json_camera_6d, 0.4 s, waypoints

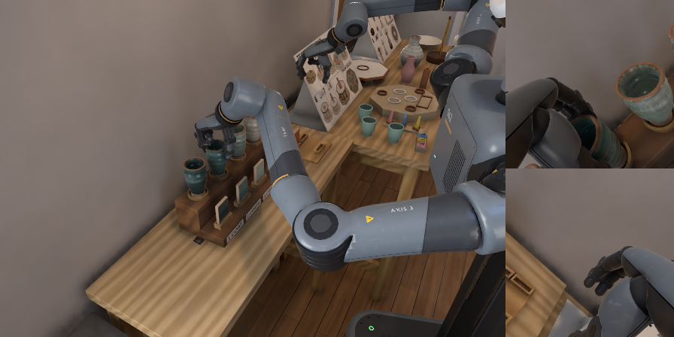R 197 -297 1240, 6 70 71, -87 -31 38, 59, tips 17 9 124, 27 85 125, 6 85 125, -13 41 67. L -91 -48 991, -1 79 61, 77 40 -51, 50, tips 17 -12 124, 26 -77 125, 6 -79 125, -13 -42 57. Camera 723, -2 -80 -60
{"right": {"position": [0.197, -0.297, 1.240], "rotation": [-0.491, 0.643, -0.588, -0.869, -0.311, 0.385], "gripper": 0.059, "thumb": [0.017, 0.009, 0.124], "index": [0.027, 0.085, 0.125], "middle": [0.006, 0.085, 0.125], "ring": [-0.013, 0.041, 0.067]}, "left": {"position": [-0.091, -0.048, 0.991], "rotation": [0.643, -0.460, 0.612, 0.766, 0.395, -0.507], "gripper": 0.050, "thumb": [0.017, -0.012, 0.124], "index": [0.026, -0.077, 0.125], "middle": [0.006, -0.079, 0.125], "ring": [-0.013, -0.042, 0.057]}}

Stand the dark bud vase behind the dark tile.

{"right": {"position": [0.197, -0.297, 1.240], "rotation": [-0.491, 0.643, -0.588, -0.869, -0.311, 0.385], "gripper": 0.059, "thumb": [0.017, 0.009, 0.124], "index": [0.027, 0.085, 0.125], "middle": [0.006, 0.085, 0.125], "ring": [-0.013, 0.041, 0.066]}, "left": {"position": [-0.091, -0.067, 0.975], "rotation": [0.643, -0.460, 0.612, 0.766, 0.395, -0.507], "gripper": 0.070, "thumb": [0.017, -0.001, 0.124], "index": [0.027, -0.090, 0.125], "middle": [0.006, -0.091, 0.125], "ring": [-0.013, -0.041, 0.062]}}
